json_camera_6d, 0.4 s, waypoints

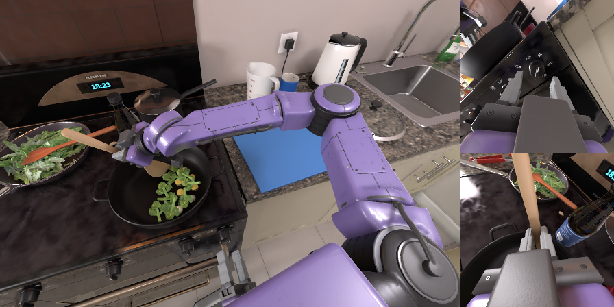R -289 -3 518, -81 18 56, 8 -91 40, 16. L -2 284 542, -28 -73 62, 62 36 70, 56. Base. Head -26 50. Camera 1445, 0 -64 -77
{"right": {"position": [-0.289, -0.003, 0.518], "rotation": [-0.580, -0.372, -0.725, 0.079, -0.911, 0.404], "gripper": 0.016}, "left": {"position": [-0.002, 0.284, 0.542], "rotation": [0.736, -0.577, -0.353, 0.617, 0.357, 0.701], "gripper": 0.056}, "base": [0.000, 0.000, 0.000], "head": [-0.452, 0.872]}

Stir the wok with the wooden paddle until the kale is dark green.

{"right": {"position": [-0.247, -0.018, 0.548], "rotation": [-0.699, -0.509, -0.501, 0.336, -0.854, 0.398], "gripper": 0.000}, "left": {"position": [-0.001, 0.283, 0.541], "rotation": [0.738, -0.575, -0.353, 0.614, 0.357, 0.704], "gripper": 0.056}, "base": [0.000, 0.000, 0.000], "head": [-0.451, 0.871]}
